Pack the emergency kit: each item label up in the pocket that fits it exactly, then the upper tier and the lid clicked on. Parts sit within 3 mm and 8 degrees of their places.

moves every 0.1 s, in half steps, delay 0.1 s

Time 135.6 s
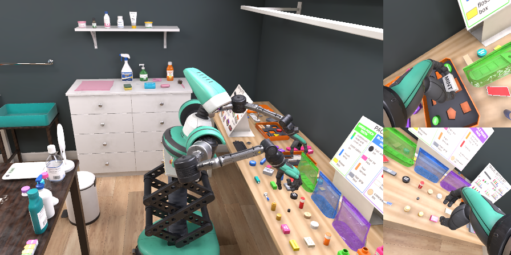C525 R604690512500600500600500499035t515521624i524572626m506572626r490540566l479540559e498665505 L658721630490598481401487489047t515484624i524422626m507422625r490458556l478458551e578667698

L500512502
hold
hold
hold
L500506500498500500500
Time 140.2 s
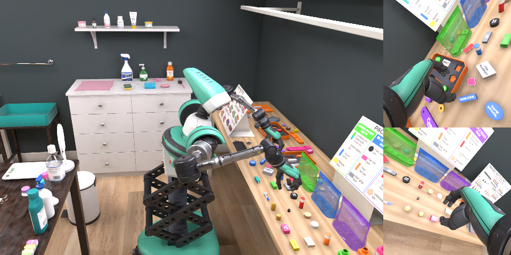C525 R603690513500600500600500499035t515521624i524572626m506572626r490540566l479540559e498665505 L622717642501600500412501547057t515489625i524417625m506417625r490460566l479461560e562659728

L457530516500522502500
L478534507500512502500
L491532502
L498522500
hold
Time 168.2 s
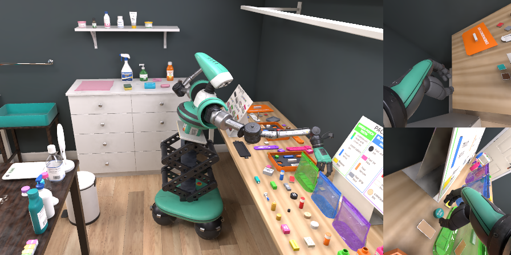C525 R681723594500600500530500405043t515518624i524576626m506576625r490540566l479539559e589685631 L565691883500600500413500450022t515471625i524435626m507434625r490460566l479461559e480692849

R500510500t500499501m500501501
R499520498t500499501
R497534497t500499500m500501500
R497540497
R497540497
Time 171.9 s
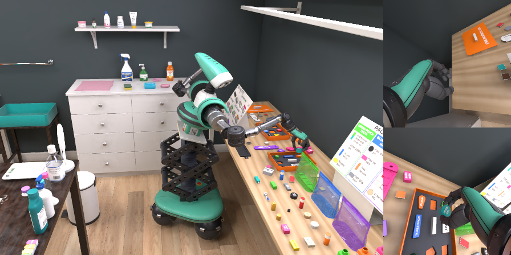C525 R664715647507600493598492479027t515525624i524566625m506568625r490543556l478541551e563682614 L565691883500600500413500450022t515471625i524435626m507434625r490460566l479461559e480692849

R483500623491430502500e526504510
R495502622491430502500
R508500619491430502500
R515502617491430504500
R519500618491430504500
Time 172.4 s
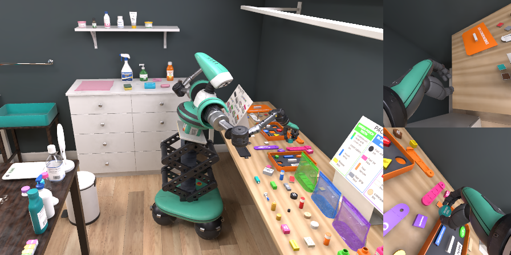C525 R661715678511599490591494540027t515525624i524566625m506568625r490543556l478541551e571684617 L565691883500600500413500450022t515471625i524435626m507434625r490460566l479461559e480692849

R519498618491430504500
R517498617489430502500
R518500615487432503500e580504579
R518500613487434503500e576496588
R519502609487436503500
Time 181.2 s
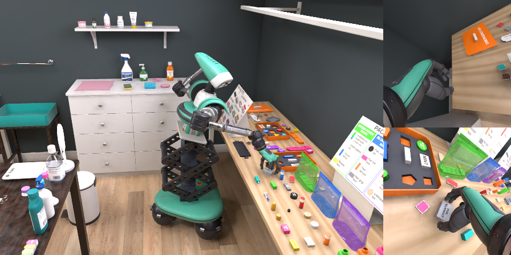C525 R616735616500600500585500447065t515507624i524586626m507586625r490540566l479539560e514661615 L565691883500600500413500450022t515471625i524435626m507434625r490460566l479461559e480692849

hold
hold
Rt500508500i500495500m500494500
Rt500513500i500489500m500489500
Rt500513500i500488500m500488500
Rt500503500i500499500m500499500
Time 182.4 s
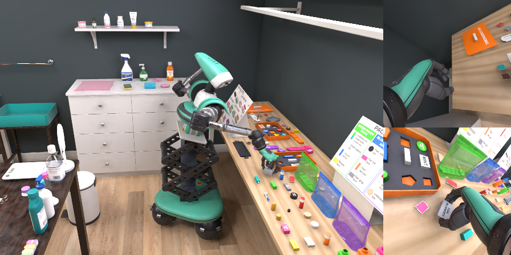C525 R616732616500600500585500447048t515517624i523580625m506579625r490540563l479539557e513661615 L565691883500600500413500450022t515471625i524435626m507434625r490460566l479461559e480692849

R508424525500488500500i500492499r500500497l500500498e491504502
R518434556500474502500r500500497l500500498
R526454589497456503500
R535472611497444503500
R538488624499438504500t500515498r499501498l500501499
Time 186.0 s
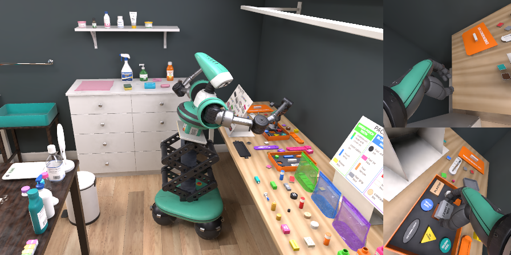C525 R654725751492599487482512598047t515516625i524579625m506579626r490543556l478542550e609692676 L565691883500600500413500450022t515471625i524435626m507434625r490460566l479461559e480692849

R499522498
R500520500
R500514500
R501508504
R503506505500500498500
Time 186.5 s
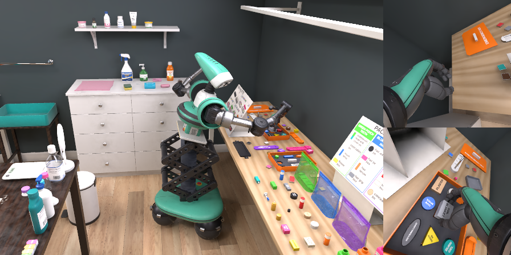C525 R654731750493599487482512598047t515516625i524579625m506579626r490543556l478542550e608695675 L565691883500600500413500450022t515471625i524435626m507434625r490460566l479461559e480692849

R500506502508500494500
R497508495515500489500
R494510492520500486500
R496510493518500486500
R497506495512500493500
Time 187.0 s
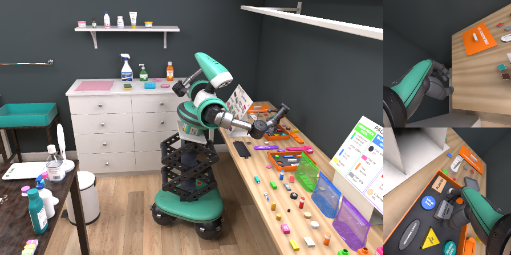C525 R654733751499600495483505598047t515516625i524578625m506578626r490543556l478542550e607699670 L565691883500600500413500450022t515471625i524435626m507434625r490460566l479461559e480692849

R499500498505500497500
hold
R500500500
Rt501516497i499494500
Rt501508499i500497500m500496499
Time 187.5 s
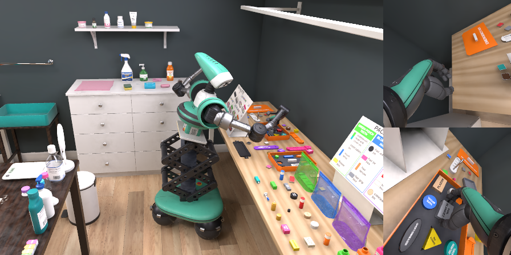C525 R654733750503600500483500599047t515516625i524578625m506578626r490543556l478542550e605701666 L565691883500600500413500450022t515471625i524435626m507434625r490460566l479461559e480692849

Rt500499500i500499500m500499500
Ri500501500m500501500
Rt500499500i500502500m500502500
Rt500499500i500503500m500503500
Rt500498500i500503500m500503500
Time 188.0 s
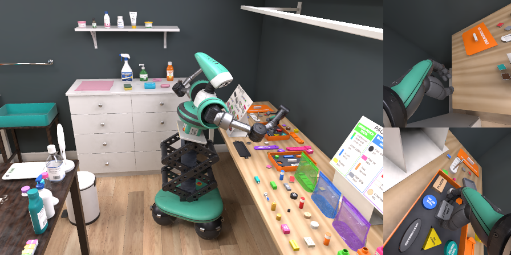C525 R654733750503600500483500599051t515514625i524580625m506580626r490543556l478542550e605701666 L565691883500600500413500450022t515471625i524435626m507434625r490460566l479461559e480692849

Rt500497500i500503500m500504500
Ri500501500m500504500
hold
hold
R500490500
R500472500
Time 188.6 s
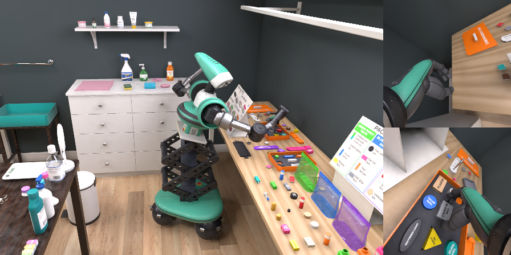C525 R654733750503600500483500599058t515511625i524583625m506584626r490543556l478542550e605701666 L565691883500600500413500450022t515471625i524435626m507434625r490460566l479461559e480692849

R500448498t500499500m500499500r500498502l500499502e509472498
R503432495500502500500r500499504l500499503
R514430477500512500500t500500499m500498500r500498507l501498506
R529440449502528500500r500499506l500500504
R546456420501542502500r500500504l500500502
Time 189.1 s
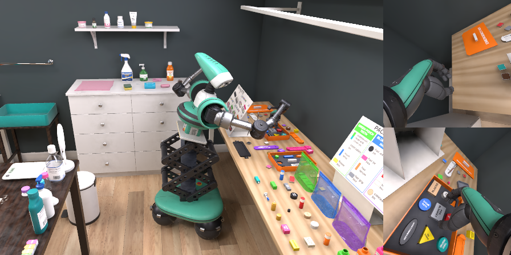C525 R655721749503600500486500599058t515510625i524582625m506584626r490542560l478540554e607695665 L565691883500600500413500450022t515471625i524435626m507434625r490460566l479461559e480692849

R559476399501552502500r500500502l500500502
R565488390500558502500t500500501r500500502
R566496386500560502500e474488438
R566498388500560500500r500500502l500500502e474486444
R566500386500560500500r500499501
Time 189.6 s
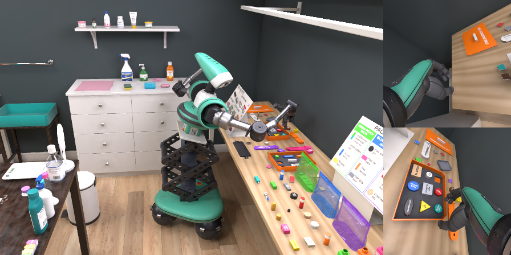C525 R668715727502600500525499597057t515511624i524582625m506583626r490541564l478540557e602692651 L565691883500600500413500450022t515471625i524435626m507434625r490460566l479461559e480692849

R566502386500560500500
R566500386500558500500l501499501
R563500390500556500500
R560502397498554500500
R552506410498548500500
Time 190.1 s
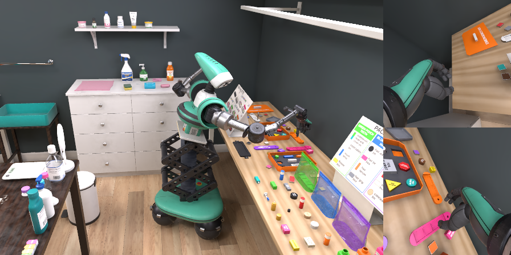C525 R686715696501600501573499568057t515511625i524582625m506583626r490540566l479539560e597690642 L565691883500600500413500450022t515471625i524435626m507434625r490460566l479461559e480692849

R544510426498540500500e501488496
R534518444498530500500
R521528466498518500500
R510532484500508500500
R501530494500504500500
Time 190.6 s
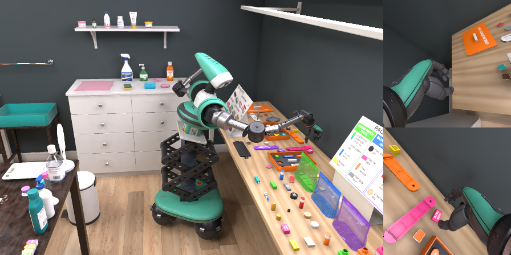C525 R696719679500600500591500542057t515511625i524582625m506583626r490540566l479539560e597689641 L565691883500600500413500450022t515471625i524435626m507434625r490460566l479461559e480692849

R500520500
hold
R500502502
hold
hold
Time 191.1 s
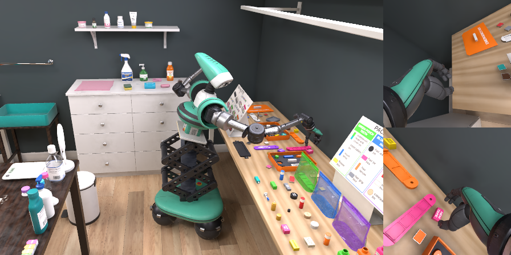C525 R697723678500600500592500540057t515511625i524582625m506583626r490540566l479539560e597690641 L565691883500600500413500450022t515471625i524435626m507434625r490460566l479461559e480692849

R500508498
R499520496500502500500
R499534496500504500500
R501540496500506500500
R500538498
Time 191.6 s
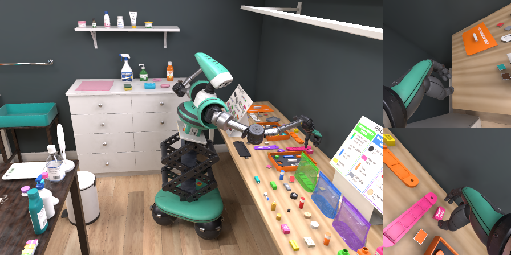C525 R697727677500600500592500539057t515511625i524582625m506583626r490540566l479539560e596692640 L565691883500600500413500450022t515471625i524435626m507434625r490460566l479461559e480692849

R500532500
R500522500
R500516500
hold
hold
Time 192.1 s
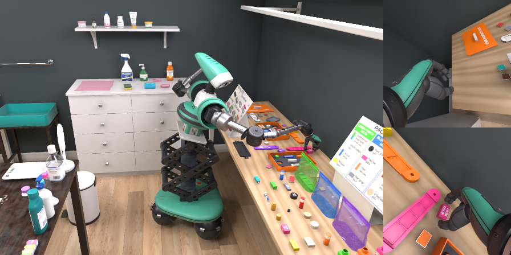C525 R697735677500600500593500537057t515511625i524582625m506583626r490540566l479539560e596695640 L565691883500600500413500450022t515471625i524435626m507434625r490460566l479461559e480692849

hold
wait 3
R499498498
hold
hold
hold
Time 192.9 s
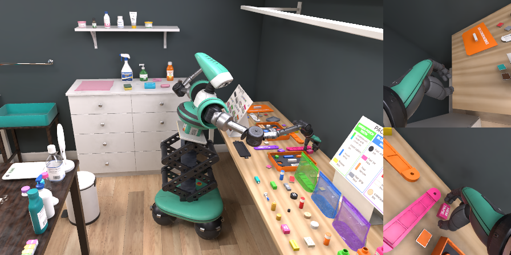C525 R697735677500600500593500537057t515511625i524582625m506583626r490540566l479539560e595695640 L565691883500600500413500450022t515471625i524435626m507434625r490460566l479461559e480692849

Rt500505500i500494500m500494500
Rt500510500i500489500m500488500
Rt500511500i500488500m500487500
Rt500511500i500495500m500494500
Rt500500499
Rt501505498i499497499m500497498l500500499
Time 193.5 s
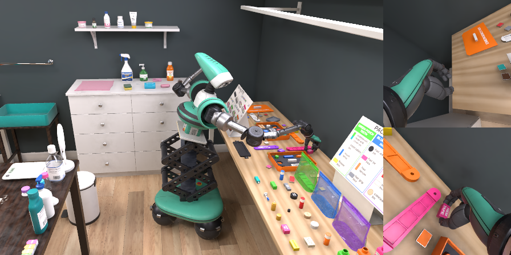C525 R697735677500600500593500537039t515519625i524573626m506573626r490540566l479539560e595695640 L565691883500600500413500450022t515471625i524435626m507434625r490460566l479461559e480692849

Rt501510498i499494499m500493498r500500497l500500497
Rt501515497i499492498m500492497l501500497
R500486500r500500497
R500466500t501515497m500492498r500500497l501501497
R499440498r500500497
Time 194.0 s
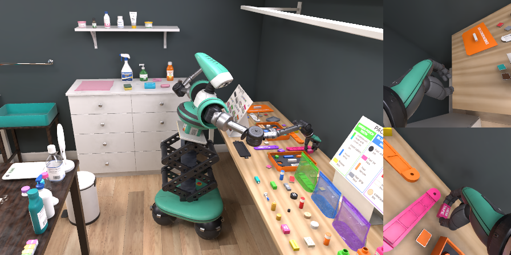C525 R697733677500600500593500537037t515519624i523571625m507571625r490540563l479539557e595695640 L565691883500600500413500450022t515471625i524435626m507434625r490460566l479461559e480692849

R493422494498502500500r500500497
R481420475495508495500r500500497l500500498e486468472
R462434446490514489500e456472442
R442458416487520487500r500501498l500500498
R431478401485522484500
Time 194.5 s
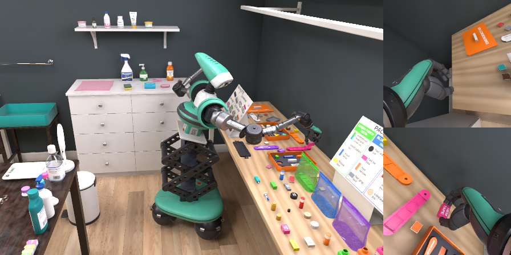C525 R693718672504600496595498533037t515519624i524572625m507571625r491540559l479540553e592688634 L565691884500600500413500450022t515471625i524435626m507434625r490460566l479461559e480692849

R431498403485522484500
R438508415487520487500m499492498r499501499l500501499
R454518435490516489500
R469526456494510492500
R481532475495506497500r500501499l500501499
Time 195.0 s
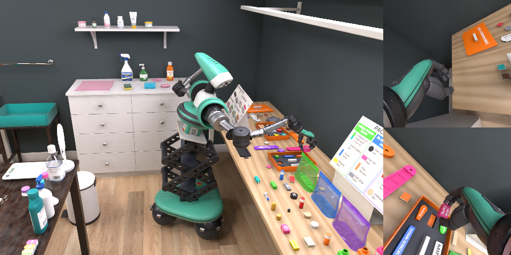C525 R678717648516597483598487515037t515519624i523572625m506571625r490541557l479541552e571685617 L565691883500600500413500450022t515471625i524435626m507434625r490460566l479461559e480692849

R492532490498502500500
R499524498
Rt500515498i500493499r500502499
hold
hold
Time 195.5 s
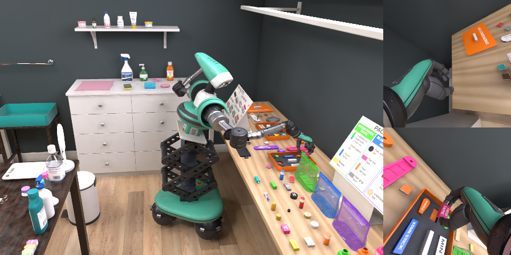C525 R676723646516597481598486514037t515519624i524572625m506571626r490543556l478542551e567686616 L565691883500600500413500450022t515471625i524435626m507434625r490460566l479461559e480692849

hold
R500506498
R502514499499500498500
R503522497
R501524496499498498500
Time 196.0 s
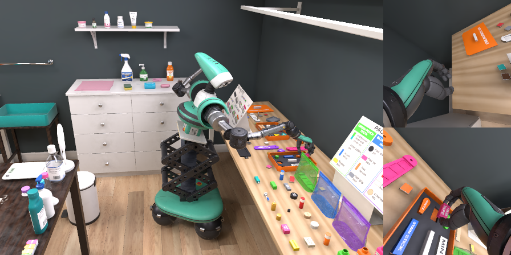C525 R676724646517597481598485514037t515519625i524571625m506571626r490543556l478542551e567686616 L565691883500600500413500450022t515471625i524435626m507434625r490460566l479461559e480692849

R500524498
R500522500498500500500
R500518500
R498516500
R496510501
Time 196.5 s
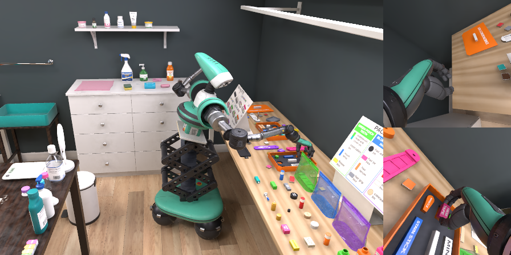C525 R677730645518596480598485515037t515519625i524571625m506571626r490543556l478542551e567687616 L565691883500600500413500450022t515471625i524435626m507434625r490460566l479461559e480692849

R495506503502500500500
R496504499513498499500
R498504493523498499500
R498504489529498501500
R500504490529498501500
